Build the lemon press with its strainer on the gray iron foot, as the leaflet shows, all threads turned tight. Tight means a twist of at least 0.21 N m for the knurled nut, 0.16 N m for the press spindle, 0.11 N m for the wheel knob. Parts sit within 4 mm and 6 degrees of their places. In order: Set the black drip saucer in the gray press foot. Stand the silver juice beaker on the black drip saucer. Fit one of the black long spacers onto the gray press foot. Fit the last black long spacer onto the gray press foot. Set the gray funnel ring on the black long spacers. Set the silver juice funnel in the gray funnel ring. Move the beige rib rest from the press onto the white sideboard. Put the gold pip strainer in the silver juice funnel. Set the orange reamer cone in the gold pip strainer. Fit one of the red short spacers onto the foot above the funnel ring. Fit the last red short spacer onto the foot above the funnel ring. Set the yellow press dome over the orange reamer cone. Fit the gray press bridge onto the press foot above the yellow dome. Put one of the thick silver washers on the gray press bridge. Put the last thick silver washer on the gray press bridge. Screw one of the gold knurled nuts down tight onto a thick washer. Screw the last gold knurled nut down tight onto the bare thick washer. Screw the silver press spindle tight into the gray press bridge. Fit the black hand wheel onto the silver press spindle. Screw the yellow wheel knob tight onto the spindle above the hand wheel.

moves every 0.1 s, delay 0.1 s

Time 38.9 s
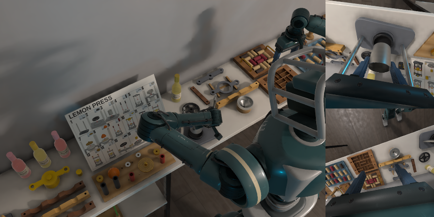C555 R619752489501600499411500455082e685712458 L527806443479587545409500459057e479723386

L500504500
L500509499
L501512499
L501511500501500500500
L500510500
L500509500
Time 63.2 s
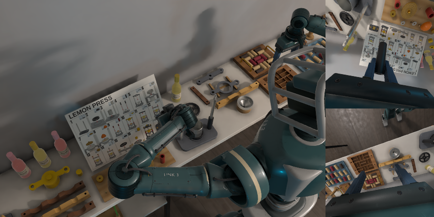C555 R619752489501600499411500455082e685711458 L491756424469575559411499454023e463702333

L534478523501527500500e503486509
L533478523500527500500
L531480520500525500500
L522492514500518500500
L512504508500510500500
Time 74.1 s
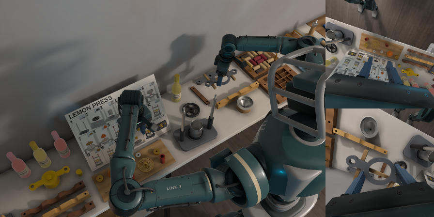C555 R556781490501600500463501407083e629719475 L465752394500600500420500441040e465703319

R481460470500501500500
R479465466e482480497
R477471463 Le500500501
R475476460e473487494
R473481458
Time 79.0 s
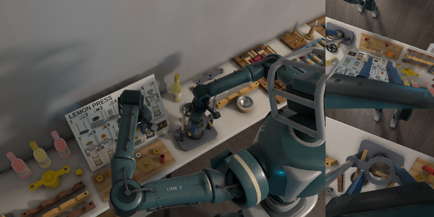C555 R528806442501600500457500410083e598734462 L465753394500600500420500441040e465704319

hold
hold
hold
R500500500500500500511
R500501500
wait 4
R500492501
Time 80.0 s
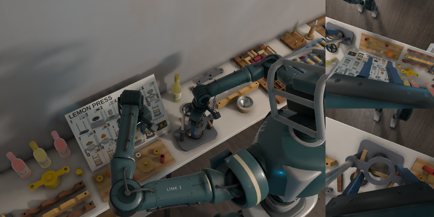C555 R528806441501600500457500410093e598734462 L465752394500600500420500441040e465704319

R500482501500500500503
R500469500
R500459499
R500452500
R500449500500501500500e501471504
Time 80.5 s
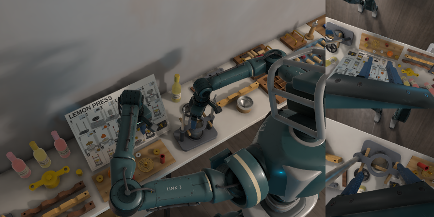C555 R528791442501600500457500410096e599725465 L465752394500600500420500441040e465704319

R502447501
R506447504
R515452509500501499500
R524459515
R533472521
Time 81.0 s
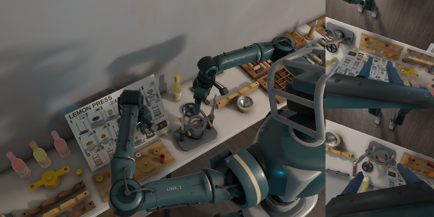C555 R532764445501600500455501411096e605712468 L465753394500600500420500441040e465704319

R541483526500501500500e543491514
R544494528e549497513
R545502529e549502510
R544511527499501499500e546506506
R542517527
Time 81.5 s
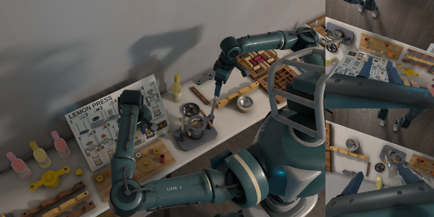C555 R555758460501600500454500411096e631711475 L465752394500600500420500441040e465704319

R538525524
R536533522500501500500
R530539519
R526543517
R524547515501501499500
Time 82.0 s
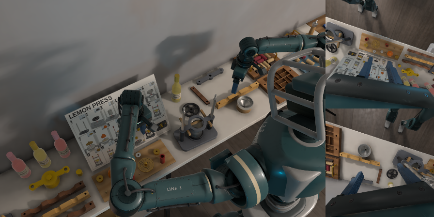C555 R574775472501600499453499412096e650721474 L465752394500600500420500441040e465704319

R522546513e517514495
R521547513500501500500
R521546514
R521544513
R519540512
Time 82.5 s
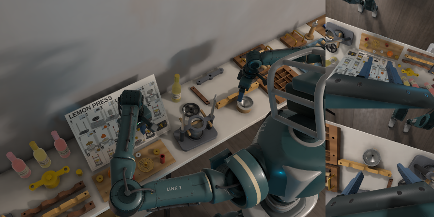C555 R585799478501600499452500413096e657728471 L465752394500600500420500441040e465704319

R514530509
R509520505500501500500
R504509503
R501502501
hold
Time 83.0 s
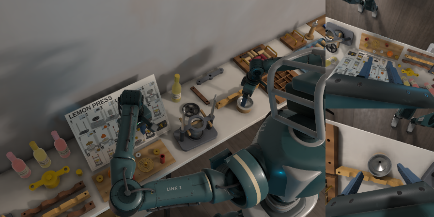C555 R592813483501600499451500413096e661733470 L465752394500600500420500441040e465704319

hold
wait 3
R499507500
R499514500
R500518499
R500517500e496504500
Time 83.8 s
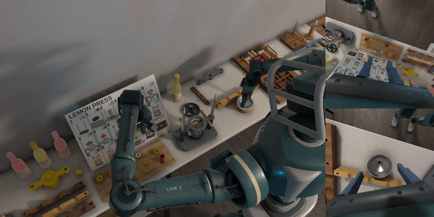C555 R591816483501600499451500413096e660734469 L465752394500600500420500441040e465704319

R500516500
R500513500
R500508500
R500502500
hold
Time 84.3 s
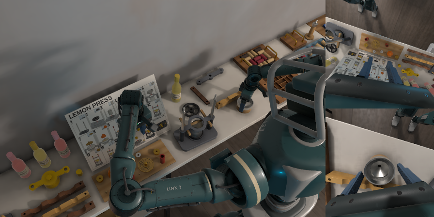C555 R591823483501600499451500413096e658737469 L465753394500600500420500441040e465704319

R501500500501500500472
hold
R500500500
hold
hold
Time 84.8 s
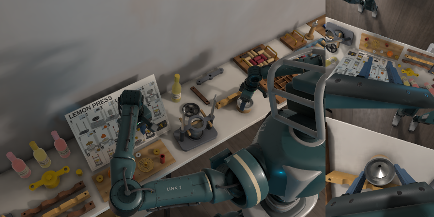C555 R592823483501600500451500413080e658737469 L465752394500600500420500441040e465704319

hold
R500491500
R499481500
R498470499
R496463497
R490457494499499500500
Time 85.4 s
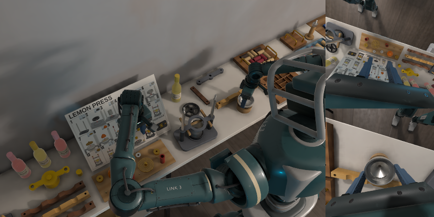C555 R591814482501600500451500413080e660732470 L465752394500600500420500441040e465704319

R483453490e492481506
R480451487500499500500
R479451487500498500500
R479451488
R480452488500499499500
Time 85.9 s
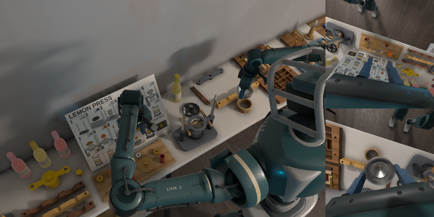C555 R581788476501600500453500412080e655723473 L465752394500600500420500441040e465704319

R480452488
R479451487500499500500e479478504 Le500500499
R477451486500498500500e476477504
R475455484500498500500e472478502 Le500499500
R468462480499498500500e465479501
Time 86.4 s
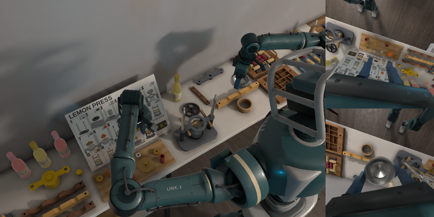C555 R570761469501600500455501411080e642711475 L465752394500600500420500441040e465703319

R462471477499498500500
R457480474500497501500
R455491472
R454497472500498500500
R454502471500497500500
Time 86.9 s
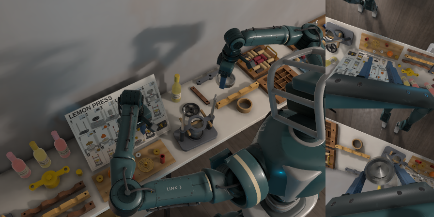C555 R548749455501600500459500409080e617706472 L465752394500600500420500441040e465703319

R456512472500497501500
R461523476500497501500e463507486
R472537483
R483548490
R493554497
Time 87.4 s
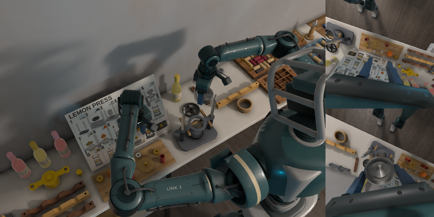C555 R529759443502600500463501407080e600709465 L465752394500600500420500441040e465703319

R499553500
R501550500501499500500e499522499
R501544500
R500533500
R500521500
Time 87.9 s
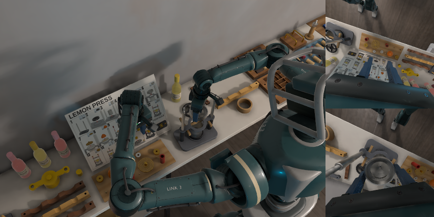C555 R528789442502600501464501407080e598725464 L465753394500600500420500440040e465704319

R501511500
R500503500
hold
hold
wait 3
R500505500
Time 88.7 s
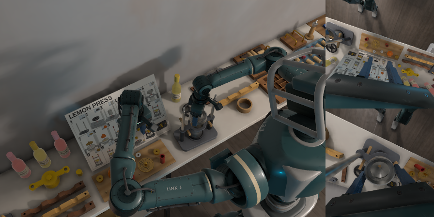C555 R528793442501600501464501407080e598726464 L465752394500600500420500441040e465703319

R500511500
R501516500
R501517500
R500515500
R500512500
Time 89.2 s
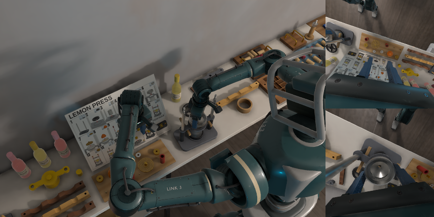C555 R528799442501600501464501407080e597730463 L465752394500600500420500441040e465703319

R500510500
R500510500
hold
R501509501
hold
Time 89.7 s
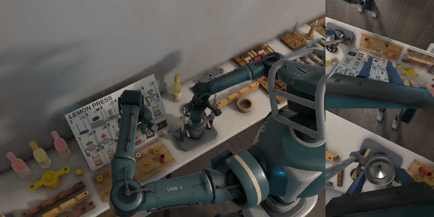C555 R528804442501600501464501407080e597733463 L465753394500600500420500441040e465704319

hold
hold
hold
hold
R500500500500500500511
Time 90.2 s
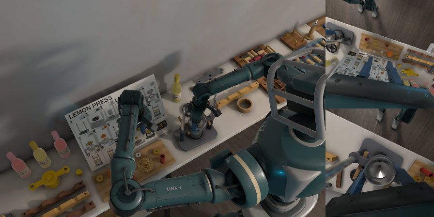C555 R528804442501600501464501407080e597733463 L465752394500600500420500440040e465704319

hold
hold
R500499500
hold
hold
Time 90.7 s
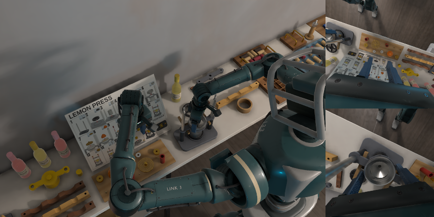C555 R528804442501600501464501407091e597732463 L465752394500600500420500441040e465703319

hold
R500493500
R500485501500501500460
R501480505500505501460e504486505
R503481511500511500460
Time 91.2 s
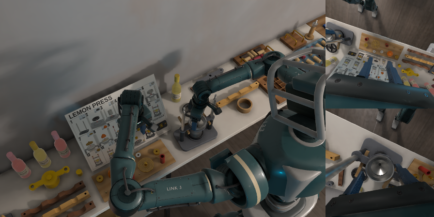C555 R528798443501600501461501408079e598729464 L465752394500600500420500441040e465703319

R506488519500517500460
R508496524499522500460
R509499527499525500467
R508501527500526500500
R507503523500525500500
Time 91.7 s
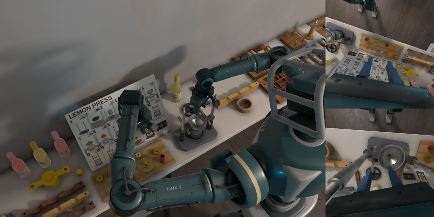C555 R532795456501600500427501431034e604728467 L465752394500600500420500441040e465703319

R506506519500523500500
R504508512500518500500
R501508505500512500500
R500505502
R500502500e498498500
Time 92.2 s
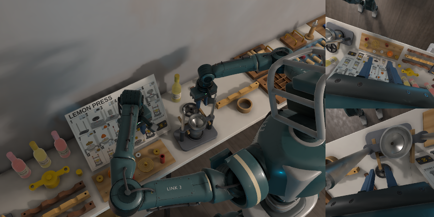C555 R533798461501600500411501455028e606730468 L465752394500600500420500441040e465703319

R500501500500500500500e498497500
hold
hold
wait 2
R500506499
R500513499
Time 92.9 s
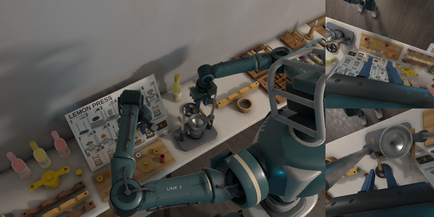C555 R533799461501600500411501455028e606730468 L465752394500600500420500441040e465703319

R500517500
R500519500501500500500
R500517500
R500513500
R500507500
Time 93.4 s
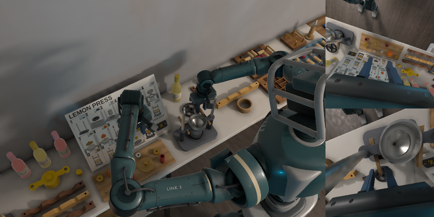C555 R533808461501600500411501455028e605735466 L465752394500600500420500441040e465703319

hold
R500500500
R500500500500500500472
hold
hold
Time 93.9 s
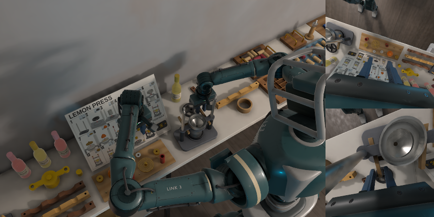C555 R533809461501600500411501455016e605735466 L465752394500600500420500441040e465703319

hold
hold
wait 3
R499500504
R497499508
R495499509
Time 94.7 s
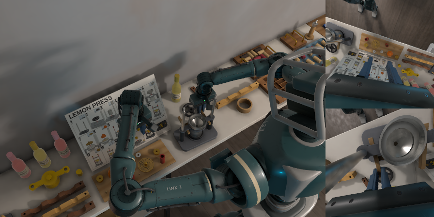C555 R533809462501600500411501455009e605735466 L465752394500600500420500441040e465703319

R495500510
R494500513
R492500516
R491500518
R492500519
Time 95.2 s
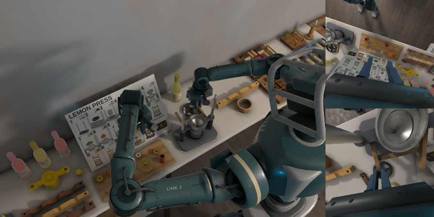C555 R529809469501600500411501455009e601736464 L465752394500600500420500441040e465703319

R494500519
R499500519
R510501520e507497504
R524501521e521496512
R537501524e534497517
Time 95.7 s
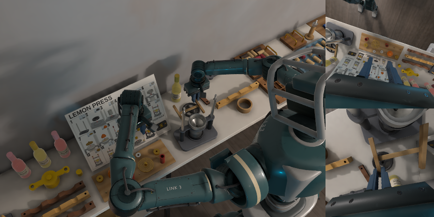C555 R529809479501600500411501455009e599735463 L465752394500600500420500441040e465703319

R545501525e541496518
R548501526499499500500
R549502526
R549503525
R549502525
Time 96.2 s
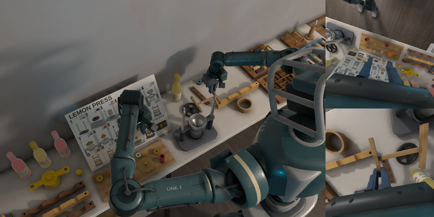C555 R555810494501600500411501454009e625734472 L465752394500600500420500441040e465703319

R548501525500499500500e536495504
R548502526e534494502
R548502526
R547502525
R545501524
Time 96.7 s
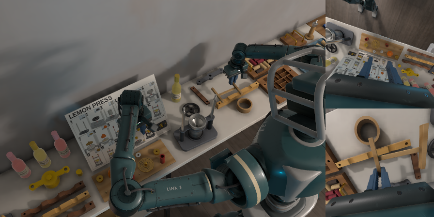C555 R581811508501600499412500453009e644732473 L465753394500600500420500441040e465704319

R541501522
R532501517
R520501511500499500500
R510500505
R503500501
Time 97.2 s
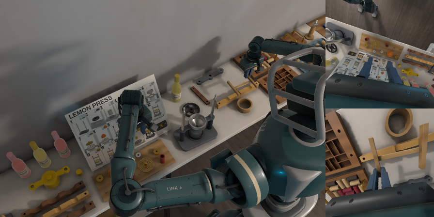C555 R598812518500600499412500453009e652732472 L465752394500600500420500440040e465703319

hold
hold
hold
B504502500
B514508500
B528516500
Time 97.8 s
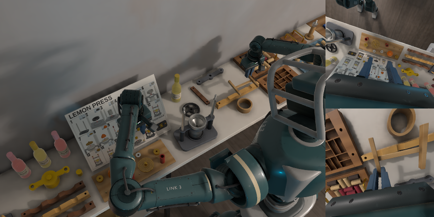C555 R597811519500600499412500453009e650732473 L463752395500600500420500441040e463703320

R498501501500500499500 B539522501
B541524501
B537521501
B526515500
hold
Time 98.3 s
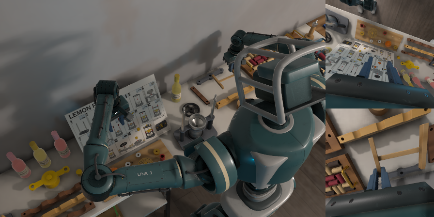C555 R576812530501600499412501452009e630732484 L442753406500600500420500440040e443703330

hold
R502499499
hold
hold
hold
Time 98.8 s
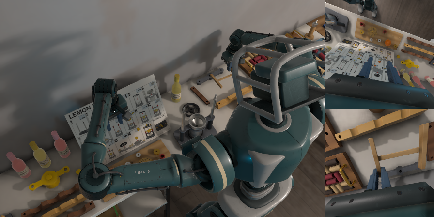C555 R576812530501600499412501453009e630732484 L443753406500600500420500440040e443703330

hold
hold
hold
R500507500
R500515500
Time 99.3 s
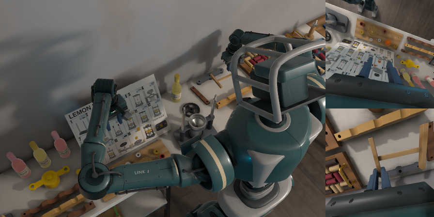C555 R576812530501600500412501453009e630732484 L443752406500600500420500440040e443703330

R500521500
R500524501501500499500
R500525501
R500525500
R500521500
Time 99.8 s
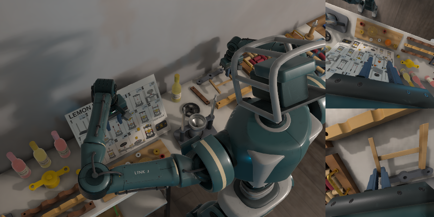C555 R576824530502600500412502453009e626738483 L443752406500600500420500440040e443703330

R500516500
R500511500
R500508500
hold
R500501500
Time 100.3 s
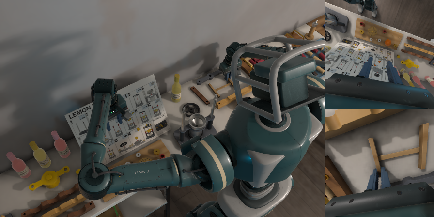C555 R576831530502600500412502452009e623742482 L443752406500600500420500440040e443703330

hold
hold
R500500500500501499517
hold
R500500500500500500500
hold
